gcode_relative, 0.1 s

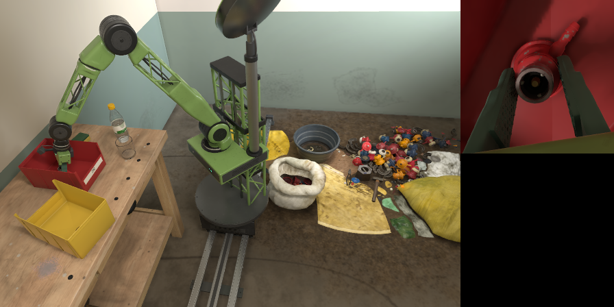R 820 -90 916, 35 0 -94, -1 -100 0, 41. Base. Camera 710 1253 1948, -37 -63 -68, -82 56 -8

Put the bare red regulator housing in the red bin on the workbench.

G91 G1 X0.0 Y0.0 Z-2.5 A0.0 B0.0 C0.0 S29.0
